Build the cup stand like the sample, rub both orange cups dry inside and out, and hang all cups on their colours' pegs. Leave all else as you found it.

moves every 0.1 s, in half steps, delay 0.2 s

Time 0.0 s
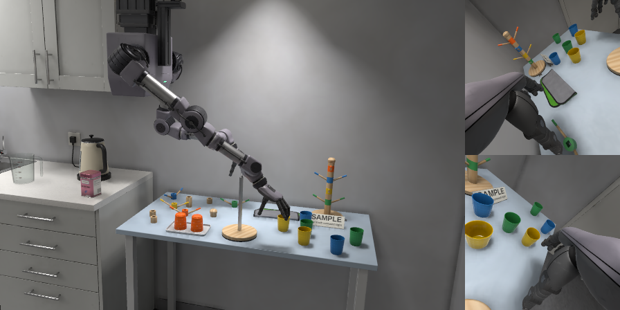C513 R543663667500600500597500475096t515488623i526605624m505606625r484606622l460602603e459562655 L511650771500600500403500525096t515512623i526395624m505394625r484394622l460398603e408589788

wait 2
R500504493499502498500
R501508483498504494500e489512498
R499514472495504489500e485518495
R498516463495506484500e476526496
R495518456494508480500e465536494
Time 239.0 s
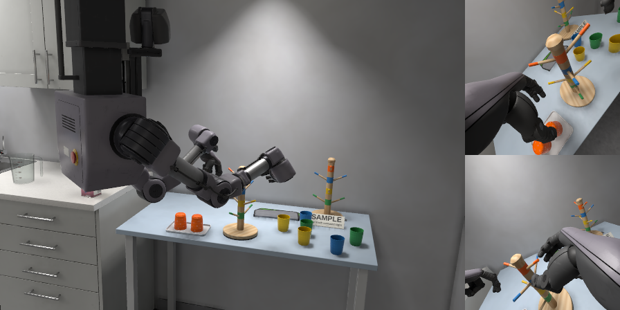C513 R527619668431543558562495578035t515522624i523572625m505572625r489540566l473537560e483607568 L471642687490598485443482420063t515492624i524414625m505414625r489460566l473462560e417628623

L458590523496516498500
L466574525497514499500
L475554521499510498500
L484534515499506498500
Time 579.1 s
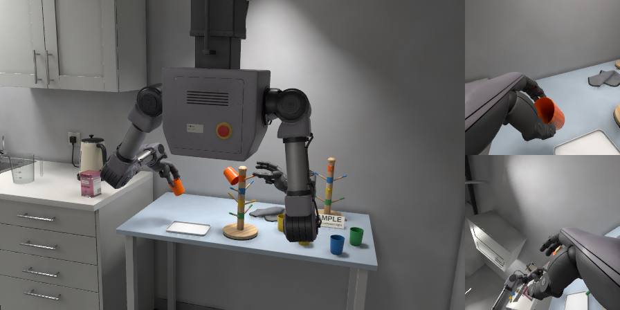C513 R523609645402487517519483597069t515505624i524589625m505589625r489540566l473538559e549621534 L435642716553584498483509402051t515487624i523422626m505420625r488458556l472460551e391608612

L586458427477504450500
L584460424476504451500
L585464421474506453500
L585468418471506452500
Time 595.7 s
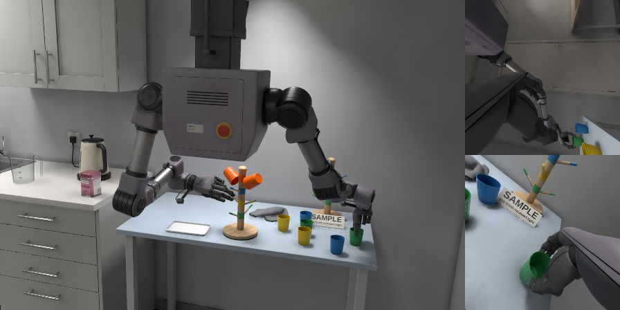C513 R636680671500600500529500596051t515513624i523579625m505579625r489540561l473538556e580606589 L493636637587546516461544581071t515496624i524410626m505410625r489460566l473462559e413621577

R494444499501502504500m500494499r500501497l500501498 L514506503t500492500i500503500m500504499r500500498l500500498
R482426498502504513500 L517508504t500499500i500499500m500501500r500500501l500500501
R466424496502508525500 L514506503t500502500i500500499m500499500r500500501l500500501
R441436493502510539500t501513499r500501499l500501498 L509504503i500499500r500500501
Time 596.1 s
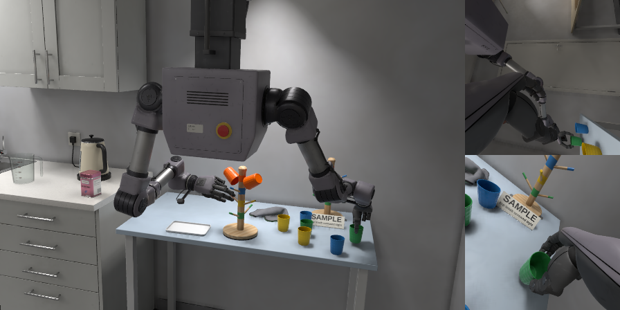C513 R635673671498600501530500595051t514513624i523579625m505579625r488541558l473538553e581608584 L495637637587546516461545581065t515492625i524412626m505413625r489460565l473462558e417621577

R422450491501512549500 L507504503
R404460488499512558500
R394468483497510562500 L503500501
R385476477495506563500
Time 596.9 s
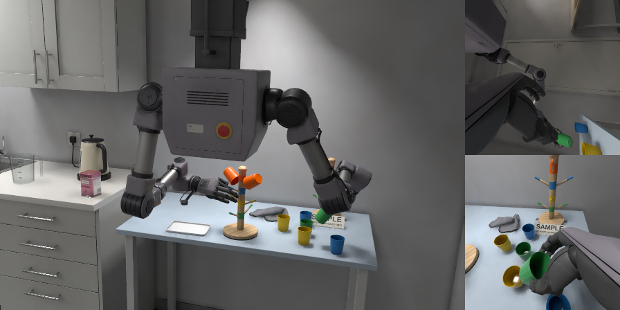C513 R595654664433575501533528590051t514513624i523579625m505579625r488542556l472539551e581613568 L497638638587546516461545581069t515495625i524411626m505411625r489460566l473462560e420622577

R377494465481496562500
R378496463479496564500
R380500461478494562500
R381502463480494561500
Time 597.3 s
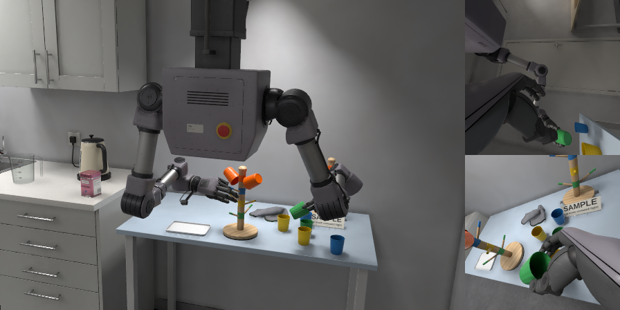C513 R569651657409540493515550585051t514513624i523579625m505579625r488542556l472539551e576616563 L497638638587546516461544581069t515495625i524411626m505411625r489460566l473462560e420622577

R379504464480494561500
R378508463479494564500
R380508466480492561500
R389508472484494556500
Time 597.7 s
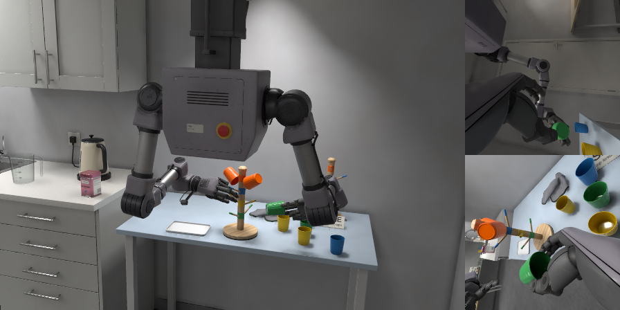C513 R541650648401492485483563576051t514513624i523579625m505579625r488542556l472539551e565620560 L497638638587546516461544581069t515495625i524411626m505411625r489460566l473462560e420622577

R404508477487494546500t502513499r500501499l500501499
R431506483490496533500
R456504491494498520500
R480502494498498511500 L500500500
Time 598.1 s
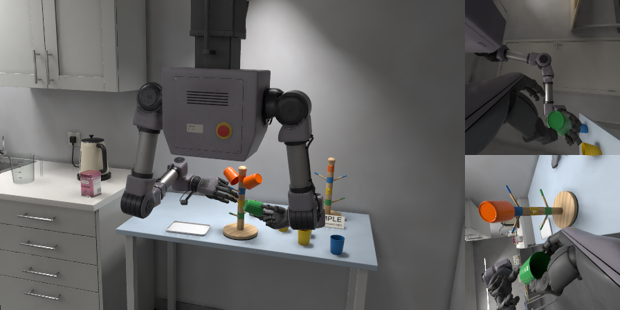C513 R522650642411458484459561568051t515513624i523579625m505579625r488543556l472540551e552623561 L497638638587546516461544581069t515495625i524411626m505411625r489460566l473462560e420622577

R491502497
hold
hold
hold
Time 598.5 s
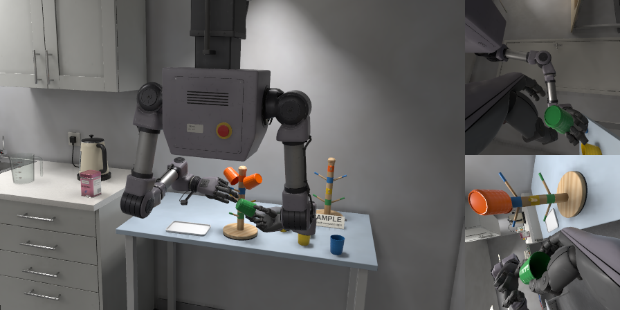C513 R519650642413454483456559567051t515513624i523579625m505579625r488543556l472540550e550623561 L497638638587546516461544581069t515495625i524411626m505411625r489460566l473462560e420622577

L514506503t500497500i500502500m500504500
L528514506t500495500i500504500m500505500
L538516507m500504500
L537516505t500499500i500499500m500501500
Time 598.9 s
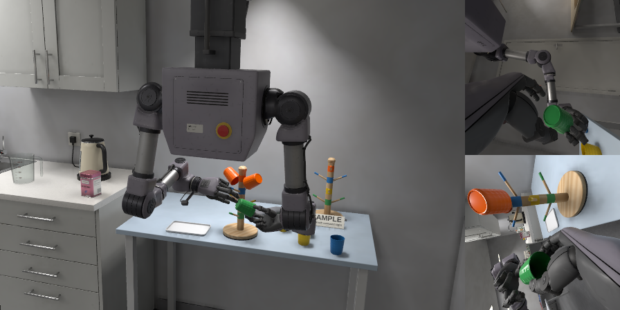C513 R519650642413454483456559567051t515513624i523579625m505579625r488543556l472540550e550623561 L500639638587546516462544581065t515493625i524412626m505414625r489460566l473462560e424623577

L528512506501500502500t500495500i500502500m500503500r500500499l500500499
L517510504t500499500i500501500m500501500r500501500l500501500
L508504502t500498500i500501500m500501500r500501500
Lt500502500i500501500m500499500r500500501
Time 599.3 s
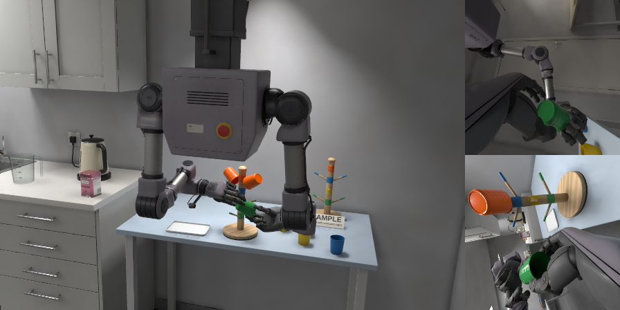C513 R519650642413454483456559567051t515513624i523579625m505579625r488543556l472540550e550623561 L506642639587546516461544581058t515489625i524414626m505417625r489460566l473462559e433623577

hold
Lr500499500
Lt500499500i500501500m500502500
L500502500t500496500i500504500m500505500
L503502501
Lt500496500i500504500m500505500
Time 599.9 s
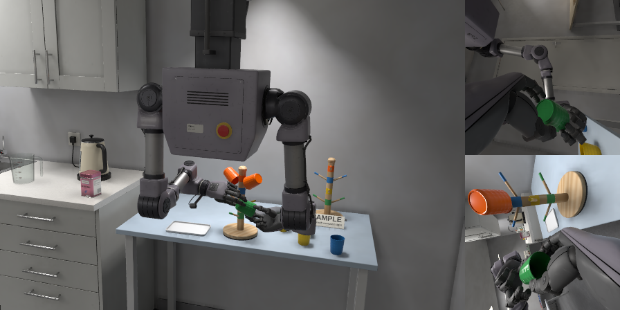C513 R519650642413454483456559567051t515513624i523579625m505579625r488543556l472540550e550623561 L506642639587547516461544581057t515489625i524416626m505418625r489460566l473463560e433623577

L503500501t500496500i500505500m500505500
L503500501t500496500i500505500m500505500
Lt500496500i500505500m500505500
Lt500501500i499506500m500505500
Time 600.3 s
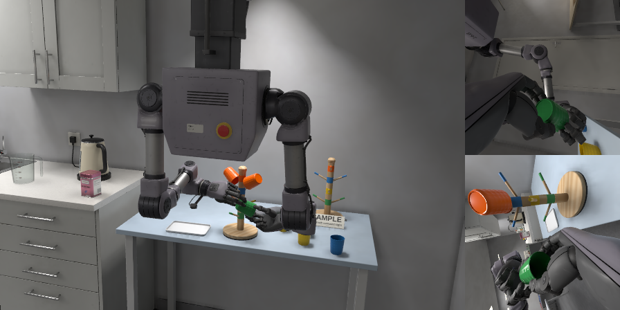C513 R519650642413454483456559567051t515513624i523579625m505579625r488543556l472540550e550623561 L506643639587547516461544581047t515485625i523422626m505424625r489460566l473463560e434623577

L500500500i500503500m500501500
Rt500512499 Lt500495499m500502499l500499499
Lt501488499i500503499m500503499r500500497l500500498
Lt501484498i500505499m500505499l500500497
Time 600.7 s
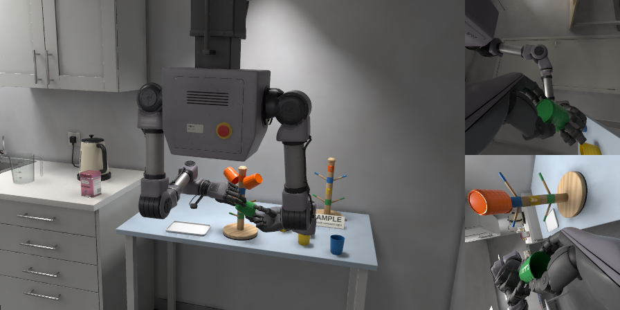C513 R519650642413454484456559567051t515513625i523579625m505579625r488543556l472540550e550623561 L507643639587547516461544581045t515486625i523425626m505426625r489460566l473463560e434623577

Lt501486498i500506499m500505499r500500497
Lt501486498i499508499m500507498r500500497l500500497
Lr500500497
Ll500500498
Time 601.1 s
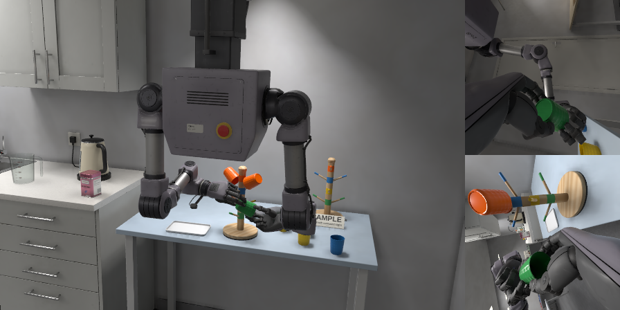C513 R519650642413454483456559567051t515513625i523579625m505579625r488543556l472540550e550623561 L507643639587547516461544581043t515483624i523424626m505426625r489460563l473463556e434623577

Rt501509499i500496500m500495499 Lr500500497l500500498
Rt500503500i500499500m500498500
Rt500499500i500501500m500501500 Lr500499497l500499498
hold
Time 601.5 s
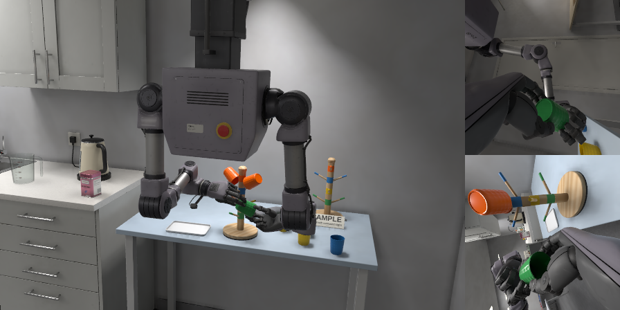C513 R519650642413454483456559567052t515512624i523579625m505579625r488543556l472540550e550623561 L507643639587547516461544581043t515483624i523425626m505427625r489460559l473463554e434623577

Rt500499500i500501500m500501500
Ri500501500m500501500 Lr500499499l500499499
Rt500497500i500503500m500503500
Rt500494500i501506500m500507500r500499503l500499503
Rt500492500i501509500m500509500r500497506l501498505 Lr500499499l500499499
Rt500494500r500498507l501497506
Rm500504500r500498506l500498505
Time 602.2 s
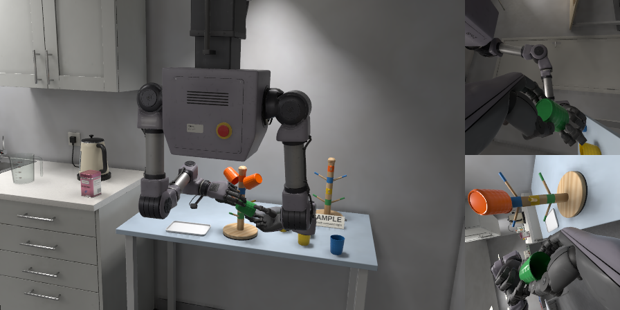C513 R519650642413454483456559567065t515506625i524586625m505586625r488542558l472539553e550623561 L507643639587547516461544581043t515483624i523425626m505427625r488458556l472461552e434623577

Rr500500505l500499504
Rt501500500 L497500499
R508504502r500500502l500500502 L490498499500498500500
R514508503 L478498500501494502500
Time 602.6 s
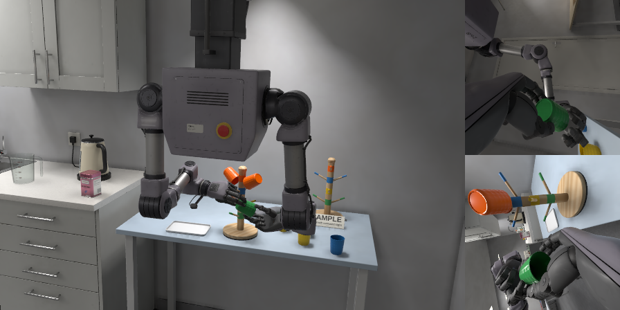C513 R519650642413454483456559567072t514503625i524590625m505590625r489540565l473537558e550623561 L507643639587547516461544581043t515483624i523425626m505427625r488457556l472460551e434623577

R519510504 L464502507503488505500
R522510505 L452506514507480507500
R521510503 L444512532512470511500
R518510502 L444520546516464513500
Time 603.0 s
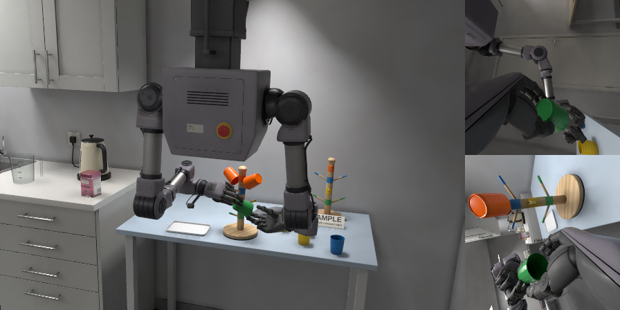C513 R522652642413454483456559567072t515503625i524590625m505590625r489540566l473537559e553623563 L501643641585549522455542579043t515483624i523425626m505427625r488457556l472460551e425622575

R514508503 L447534561520462516500
R509506503 L454544568520462516500
L467548560519468514500
L477550549515476512500
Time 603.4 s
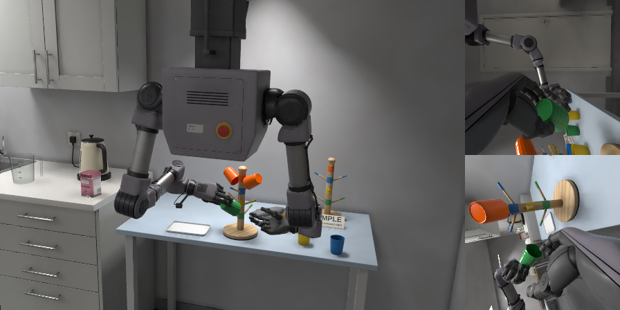C513 R526653643413454484456559567072t515503625i524590625m505590625r489540566l473537559e555622566 L489648652571552548433527569043t515483624i523425626m505427625r488457556l472460551e414620572

L486540530510484508500
L492528517506490506500
R500500500 L495516508
L499508503501498502500
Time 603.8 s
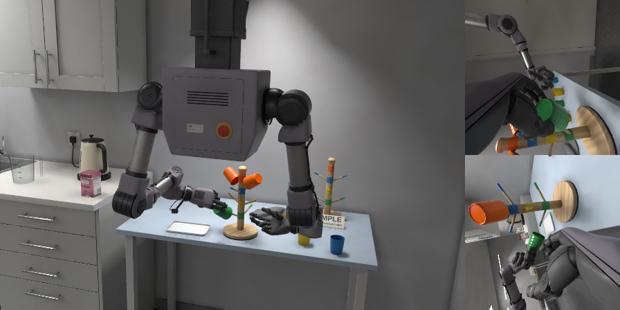C513 R526654643413454483456559567072t515503625i524590625m505590625r489540566l473537559e556622566 L484657661559552562422516560043t515483624i523425626m505427625r488457556l472460551e415620572

hold
hold
L500500500
hold
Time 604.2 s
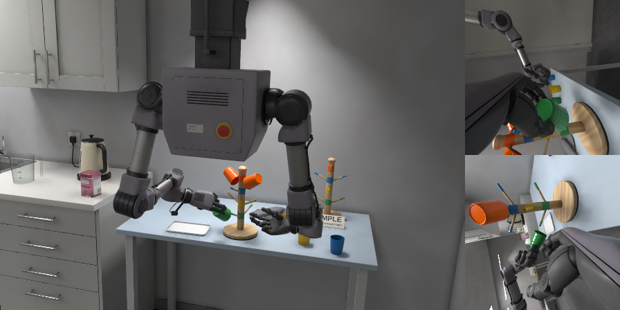C513 R526654643413454483456559567072t515503625i524590625m505590625r489540566l473537559e556622566 L484659662557552564421515559043t515483624i523425626m505427625r488457556l472460551e416620572

L501500502
L505504511502502499500
L511510521501504497500
L518516531
L525520534499502498500
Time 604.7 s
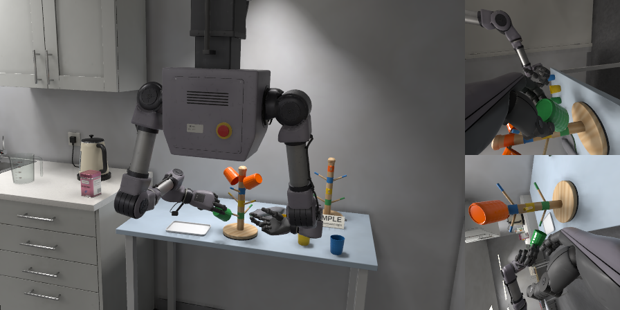C513 R526654643413454484456559567072t515503625i524590625m505590625r489540566l473537559e556622566 L485660664558551563422515560043t515483624i523425626m505427625r488457556l472460551e417621574

L529524534499502498500
L529526534
L528526532
L525524527
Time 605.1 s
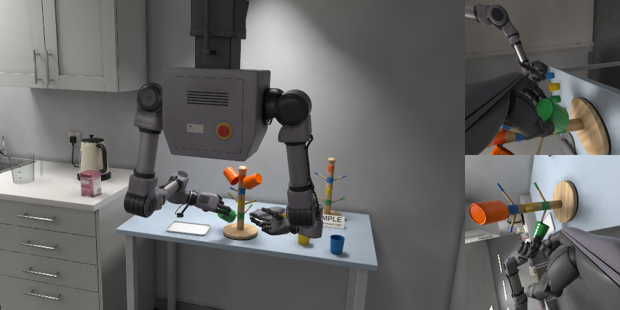C513 R526654643413454484456559567072t515503625i524590625m505590625r489540566l473537559e556622566 L491664671560551562423517561043t515483624i523425626m505427625r488457556l472460551e424623582

L519520521
L513516516
L508512509
L506508506
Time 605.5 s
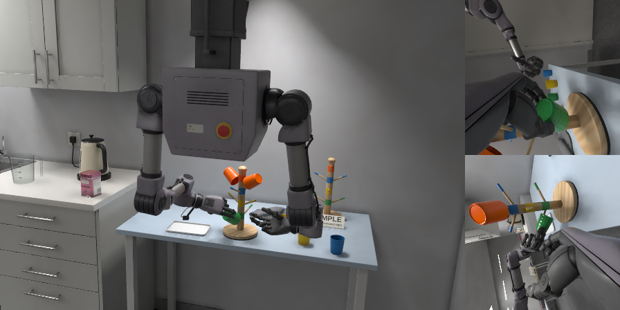C513 R526654643413454484456559567072t515503625i524590625m505590625r489540566l473537559e556622566 L495669676560551562423517561043t515483624i523425626m505427625r488457556l472460551e429624588

hold
hold
hold
L500500500t501493499i500504499m500503499
Lt501500500i500501500m500501500
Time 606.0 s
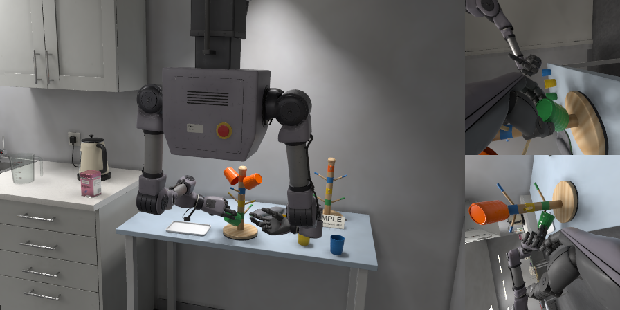C513 R526654643413454483456559567072t515503625i524590625m505590625r489540566l473537559e556622566 L495670677560551562423517561043t515483624i523425626m505427625r488457556l472460551e430624589

Lt500501500i500499500m500499500
Li500499500
Lt499500500i500499500m500498500
Lt500501500i500498500
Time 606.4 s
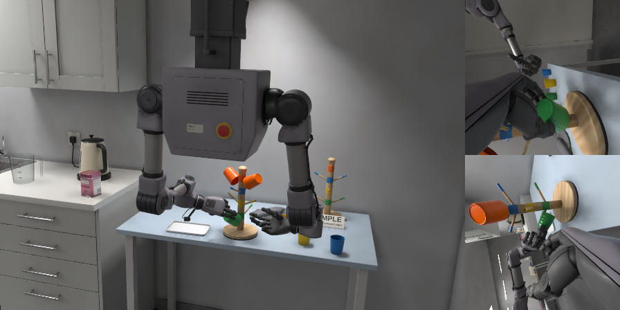C513 R526654643413454483456559567072t515503625i524590625m505590625r489540566l473537559e556622566 L495670677560551562423517561046t515485625i523423626m505425625r488457556l472460551e430624589

Lt500505500i501495500m500495500
Lt500507500i501492500m500491500r500502505l500501504
Lt500509500i501490500m500488500r500503506
Lt500510500i501490500m500488500r500503507l500501505
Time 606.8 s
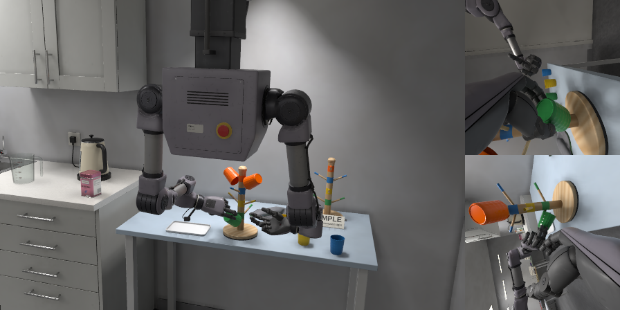C513 R526654643413454483456559567072t515503625i524590625m505590625r489540566l473537559e556622566 L495670677560551562423517561054t515489625i524419626m505421625r488458556l472461552e430624589

Lt500506500r500501506l500501504
Ll500501504
hold
Lr500500501
